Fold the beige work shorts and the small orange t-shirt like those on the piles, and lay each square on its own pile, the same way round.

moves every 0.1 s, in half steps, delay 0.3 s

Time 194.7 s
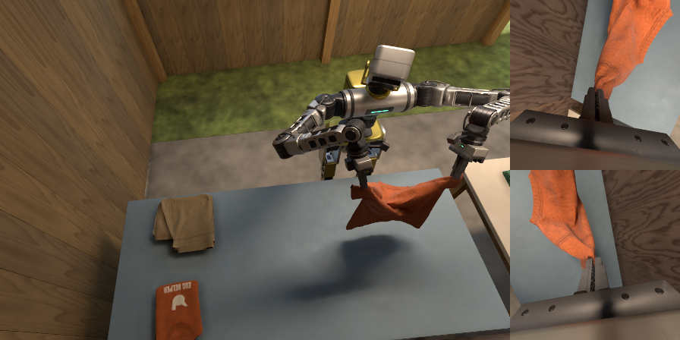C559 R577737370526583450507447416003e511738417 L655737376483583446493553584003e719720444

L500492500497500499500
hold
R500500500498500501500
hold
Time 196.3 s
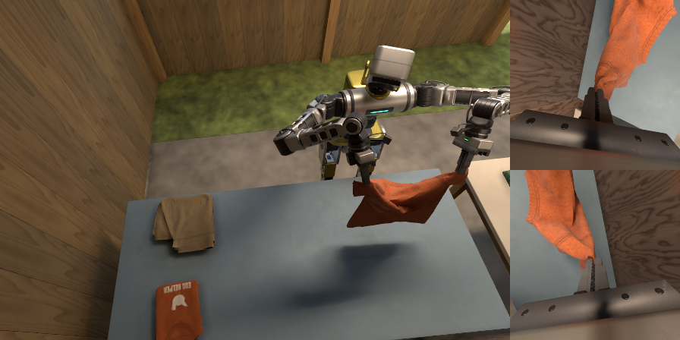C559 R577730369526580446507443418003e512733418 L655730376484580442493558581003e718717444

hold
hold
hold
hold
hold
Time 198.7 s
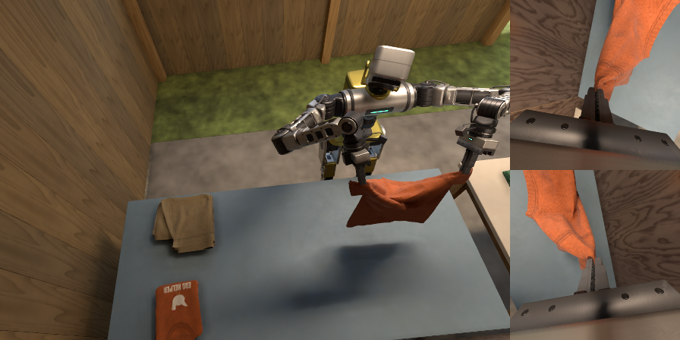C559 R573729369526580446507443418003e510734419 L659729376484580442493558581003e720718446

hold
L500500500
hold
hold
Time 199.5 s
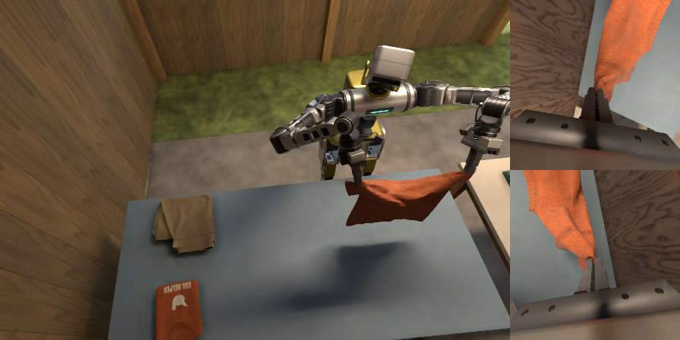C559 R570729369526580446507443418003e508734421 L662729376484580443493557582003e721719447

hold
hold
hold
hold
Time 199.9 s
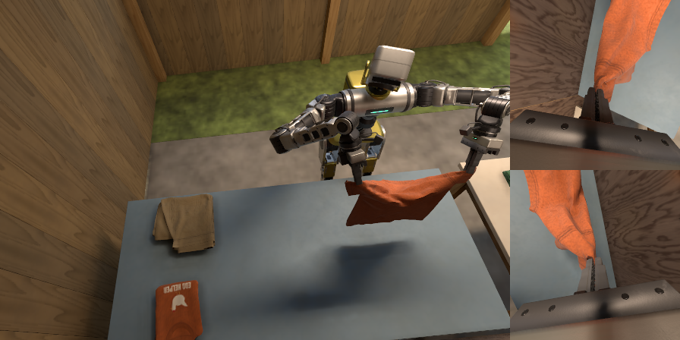C559 R570729369526580446507443418003e508734421 L662729376484580443493557582003e721719447

hold
R494500499 L504500499
R490500499 L510500501
R487500499498502501500 L514500503
R487500499 L514500503
R489500498 L513500501
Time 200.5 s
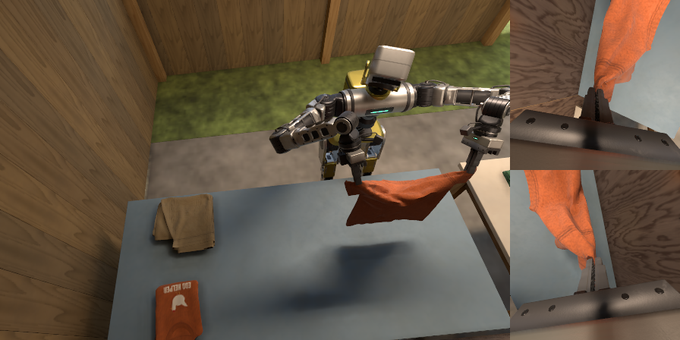C559 R569729369526580446507443418003e508735421 L662729376484580443493557582003e721719447

R489500498 L510500501
hold
L503500501498498501500
hold
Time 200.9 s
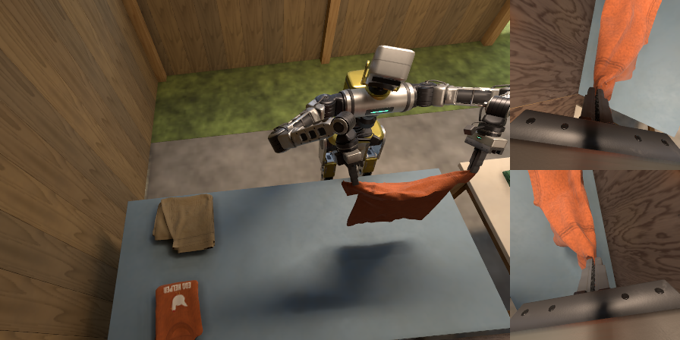C559 R566729368525580445507442419003e506735422 L665729377484580443493557582003e723720448

R500500500 L500500500500500500500
hold
hold
hold
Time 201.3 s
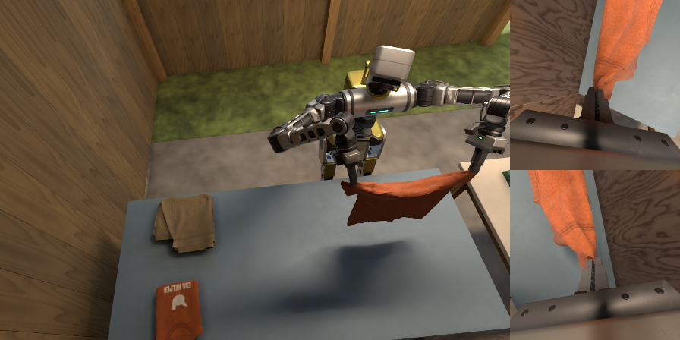C559 R566729368525580445507442419003e506735422 L666729377484580442492558581003e723720449

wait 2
R500500493 L501500494
R503500486 L503500486499500498500
R505502475498500501500 L505502475497500499500
R505504468 L507502467
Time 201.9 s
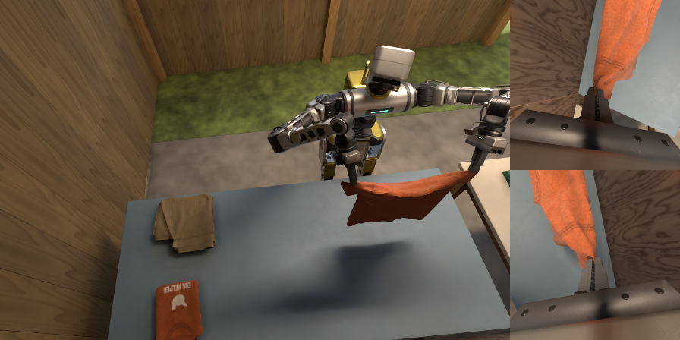C559 R566729368525580445507442419003e506735422 L666729377484580442493557582003e723720449

R508506461497500499500 L508504461497500499500
R508506454494500499500 L509506456494500499500e491498489
R509508448494500499500 L510508450494500499500
R510512446494500499500 L511510445494500499500
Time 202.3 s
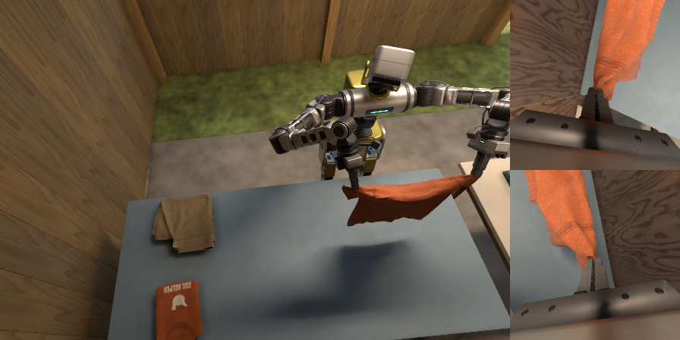C559 R567729363524580445507442419003e508735420 L667729372484579441493558581003e722720447

R510516443494500499500 L511516440494500499500
R509518441494500499500 L511518440493500500500
R508520440493498500500 L509520441493500500500
R508522440493500500500 L509520441494500499500
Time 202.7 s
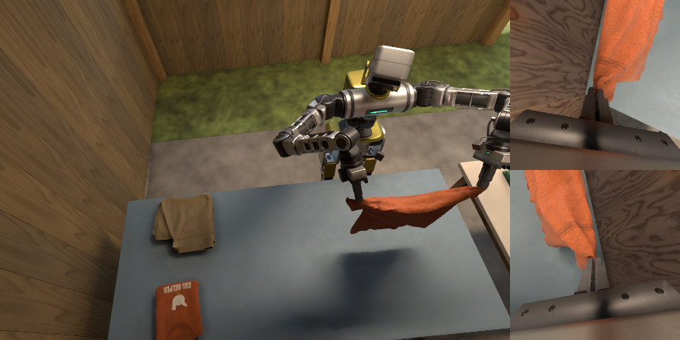C559 R569731352525577442506439421003e512736417 L669731361485578439493561579003e719721443

R508524442493500500500 L506522441494500499500
R506524443494500499500 L506524443493500500500
R505526446494500499500 L506526448493500500500
R505530449494500499500 L506530451494500499500
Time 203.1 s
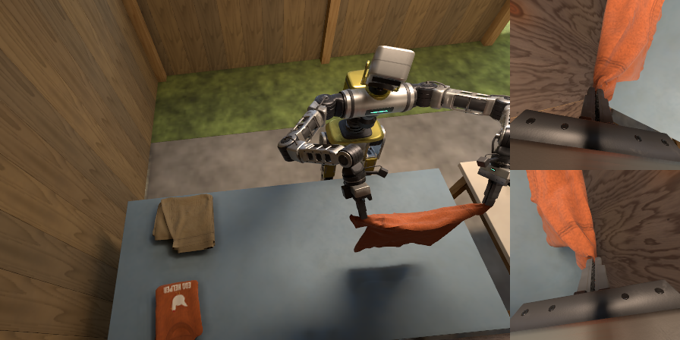C559 R570736339526575439507436424003e516738414 L671736347485575436494564576003e716724438

R505532453496500501500 L504534452496500498500
R503534457496500501500 L505534456494500499500
R504534462494500499500 L504534462
R502532467 L504532466
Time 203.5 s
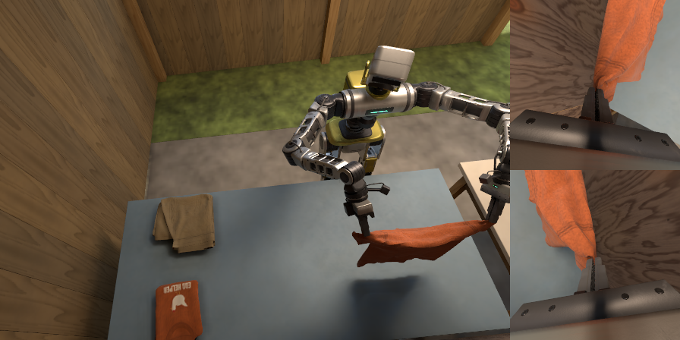C559 R571741328526573436507433426003e521741411 L672741337485572433494567574003e712727432

R503530472497500499500 L501528473497500499500
R502524477 L503524479
R502518484 L502516484497500499500
R501512490497500499500 L501512490
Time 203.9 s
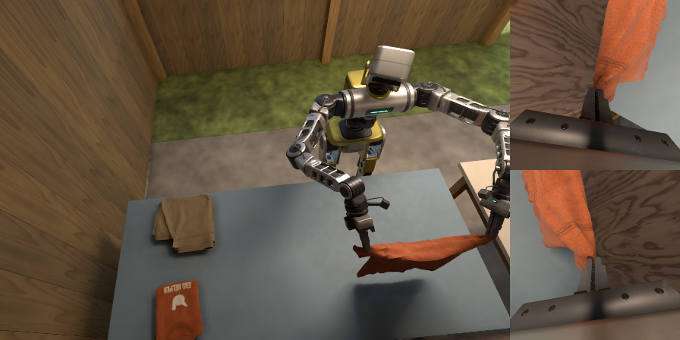C559 R572750318527571434506431428003e524744408 L673749326485571431495569572003e708731428

R499506496 L501506494498500501500
hold
hold
hold
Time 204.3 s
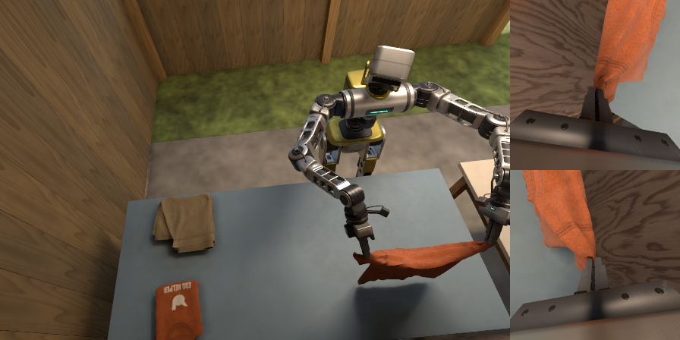C559 R573754314527570433506430429003e526746408 L673754323485570430495570571003e706734426

hold
hold
hold
hold
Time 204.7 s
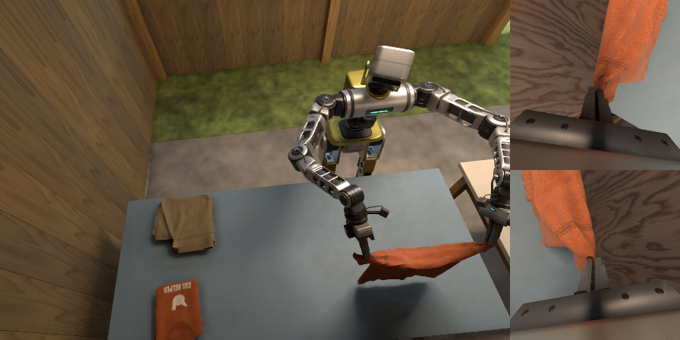C559 R573754314527569433506429429003e525746408 L673754322485569430495571571003e706734426

R499510510501500502500 L499512510
R498522518 L498524518502500499500
R498528523503500501500 L498528523
R497530524 L499528524503500501500
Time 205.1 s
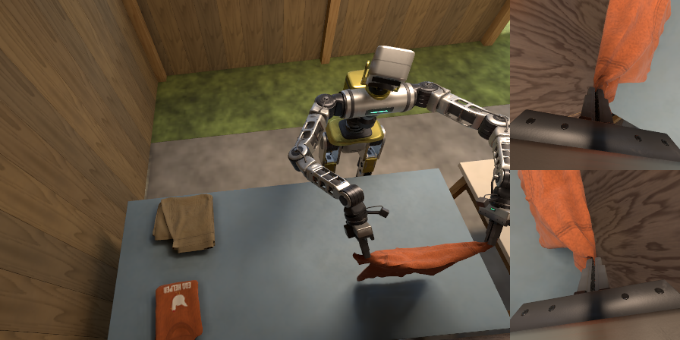C559 R572754314527569433506429429003e525746408 L673754322485569430495571571003e706734426

R499530527 L498530526
R497530528503500501500 L499530527503498501500
R497528528 L498530530e521500517
R496530531504500499500 L496530531503500501500e521502517
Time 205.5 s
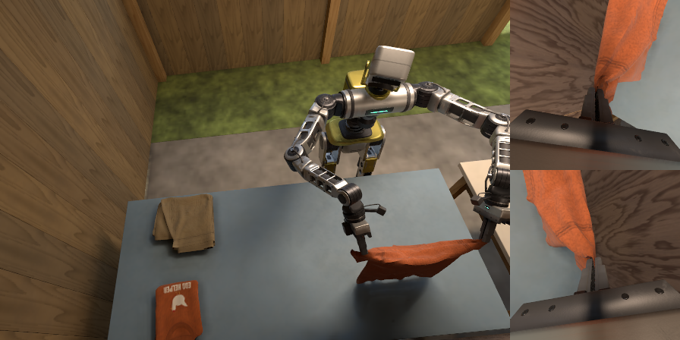C559 R572759318526571434507431428003e521750410 L673759326485570430495570571003e711736429

R496530534504500499500 L498528533504500499500
R496530534504500499500 L498530533506500501500
R497530535506500501500 L497530535506500501500
R496528538506500501500 L496530538506500501500
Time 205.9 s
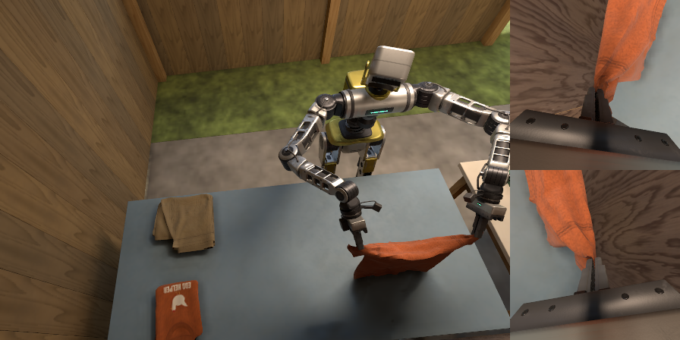C559 R572766325526572436506432427003e515753413 L672766333485571432494568573003e716737433

R496528538506500501500 L498530540506500501500
R496530541506500501500 L496528541506500501500
R496528541506500501500 L496528541504500499500
R494528542506500501500 L497530543504500499500
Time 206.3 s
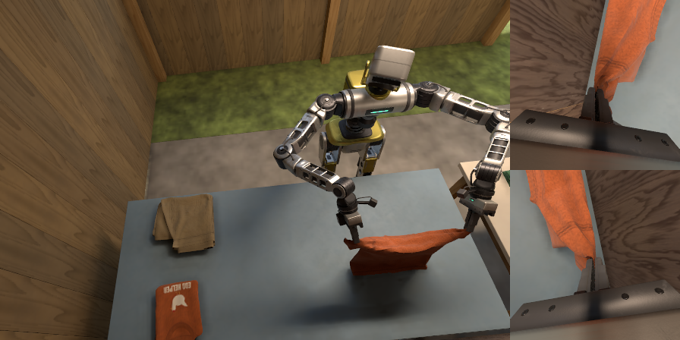C559 R571773333526574438507435425003e510756417 L672773341485574434493565575003e720739437

R495528544506500501500 L497530543507502500500
R495530544507500500500 L495530544507502500500
R497530543 L495530544506500501500
R498530544504500499500 L495530544506500501500
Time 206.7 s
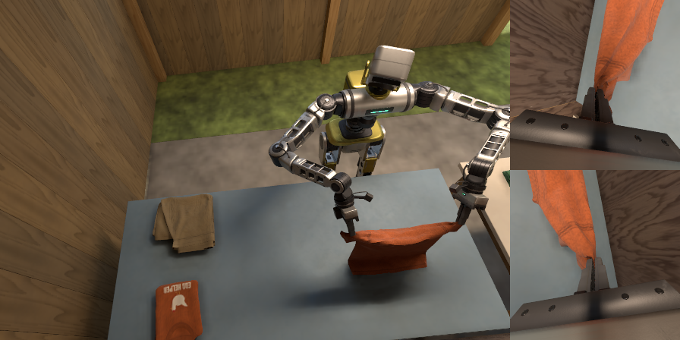C559 R570778341525576441507437422003e505758421 L671778349485576437493563577003e725741441

R496530545507500500500 L495530544507500500500
R495530544507500500500 L495530544507500500500
R494530542507500500500 L495530544507500500500e513500520
R495532544508500502500 L498530544507500500500
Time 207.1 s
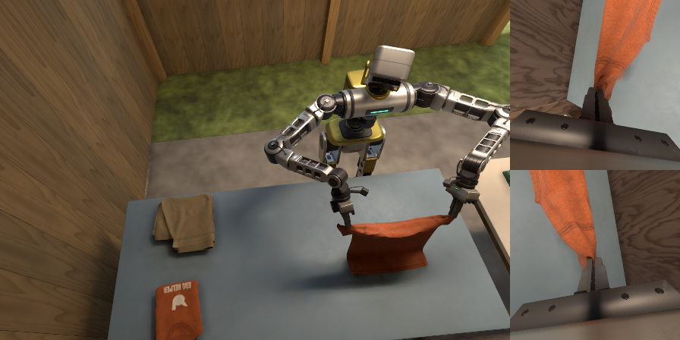C559 R569786352525579444507441420003e501760427 L670786360484579441493559580003e728743446

R495532544508500502500 L497530543508500502500
R495532544508500502500 L495534544508500502500
R494530542507500500500 L495532544507500500500
R495530544507500500500 L497530543507500500500
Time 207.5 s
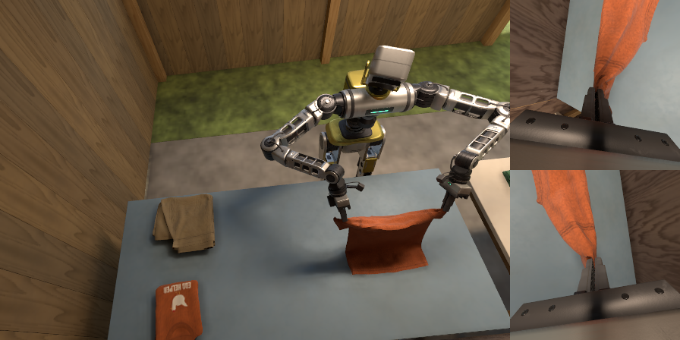C559 R568793362525582448507445417003e497761431 L669793370484582445493555583003e731744450

R497530543508500502500 L497530543508500502500
R496530541508500502500 L497530543508500502500
R496528541507500500500 L496530541507500500500
R497528543507500500500 L494528542507500500500
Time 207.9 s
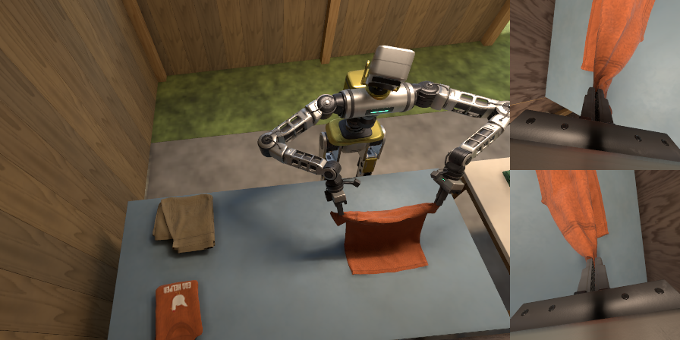C559 R568800372525585453507450414003e494762436 L668800380484585450493550586003e733747453

R496528541508500502500 L494526542507500500500
R496528541508500502500 L496526541507500500500
R496526541507500500500 L498526540508500502500
R495524539507500500500 L498526540508500502500
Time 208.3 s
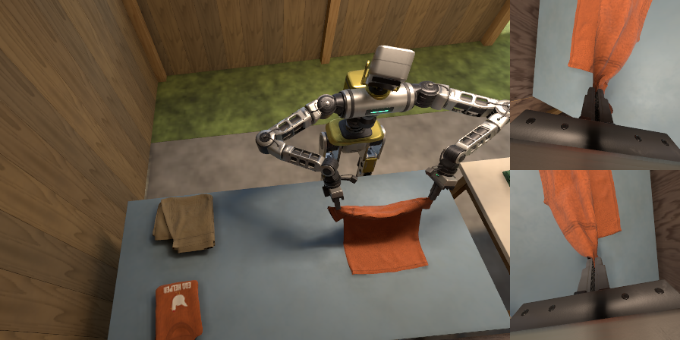C559 R567806381524587458507455411003e491762440 L668806389483587455493545589003e735749457

R496522538507500500500 L496524538507500500500
R498522537507500500500 L496522538507500500500
R495522537507500500500 L496522538507500500500e504500509
R495520537506500501500 L497520535506500501500
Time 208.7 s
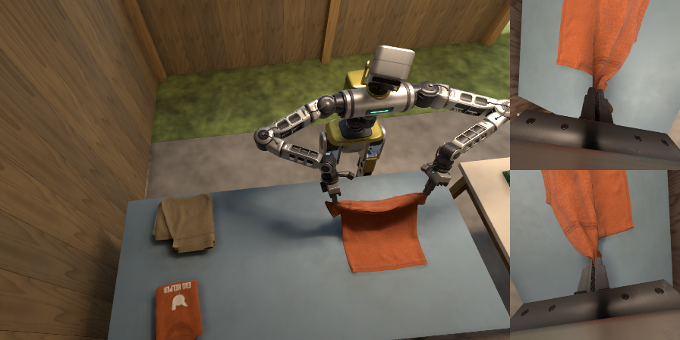C559 R566811389524590462507460409003e489762444 L667811397482590459492540591003e736751460

R497520535506500501500 L496518534506500501500
R499520534507500500500 L497520535507500500500
R498516533506500501500 L498518533506500498500
R497514528506500501500 L497516528504500499500
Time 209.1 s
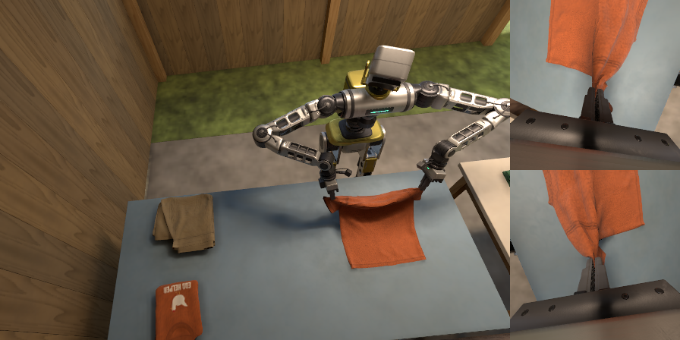C559 R565817398523592467508465407003e488761448 L666817406482591464492535593003e737752462

R497510517 L499508517
R499504506
hold
hold
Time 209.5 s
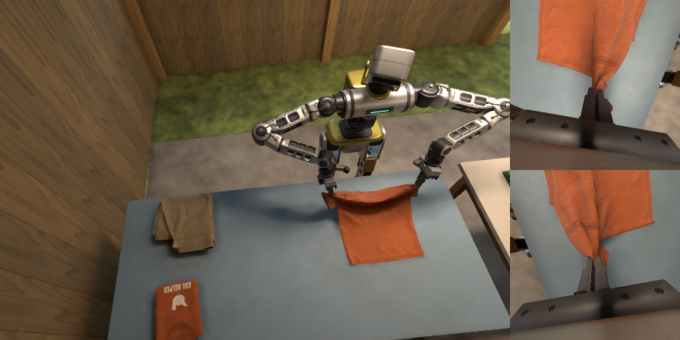C559 R565821405523593471508469405003e487761450 L666821414482593468492531595003e737754464

L500500500
hold
hold
hold
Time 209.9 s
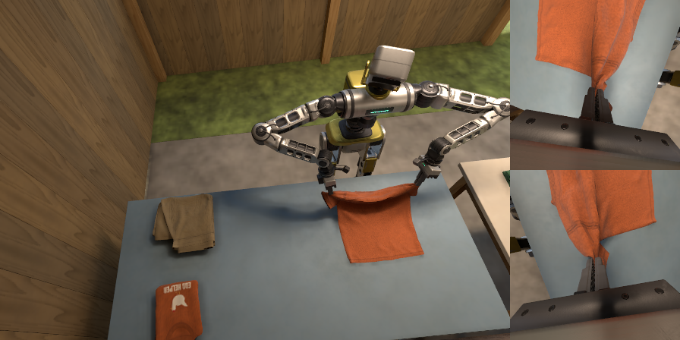C559 R565821406523593472508469405003e487761451 L666821414482593468492531595003e738754465

hold
hold
hold
hold
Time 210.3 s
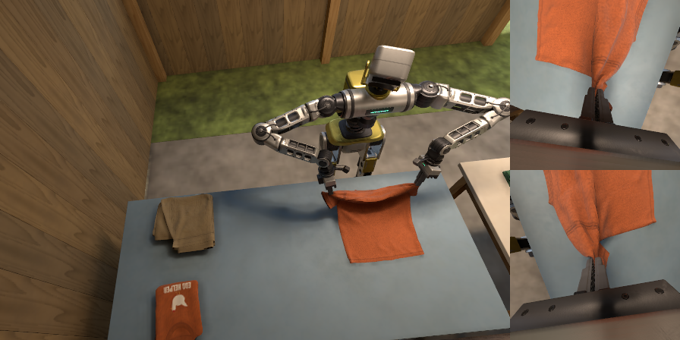C559 R565821406523593472508469405003e487761451 L666821414482593468492531595003e738754465

hold
hold
hold
hold
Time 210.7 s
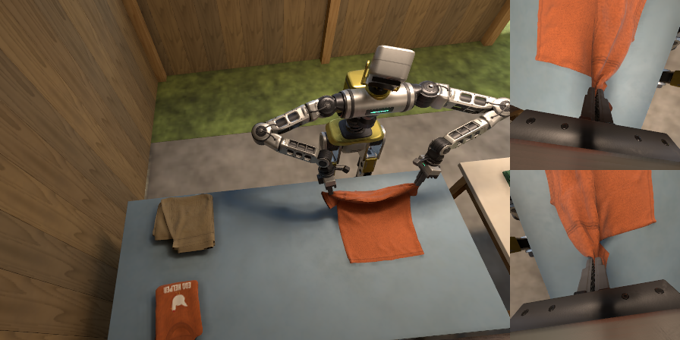C559 R565821406523593472508469405003e487761451 L666821414482593468492531595003e738754465

hold
hold
R498498508506500501500 L498500508506500501500
R498498516510500501500 L497498517511500502500
R499496520512500500500 L498496518513500501500
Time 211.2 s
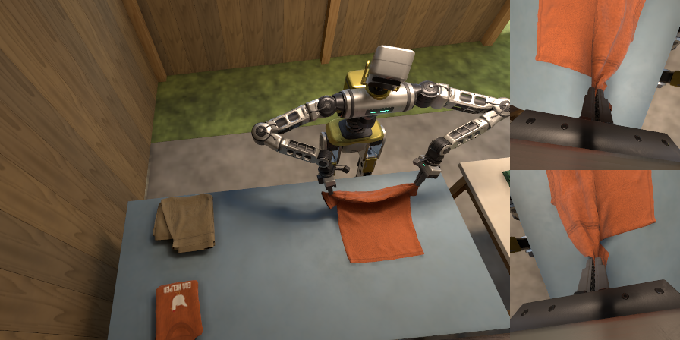C559 R565821406523593472508469405003e487761451 L666821414482593468492531595003e738754465

R497496521513500501500 L499496520513500501500
R497498521514500503500 L497496521513500501500
R498498523513498501500 L498496523513500501500
R498498523513498501500 L498498523514500503500
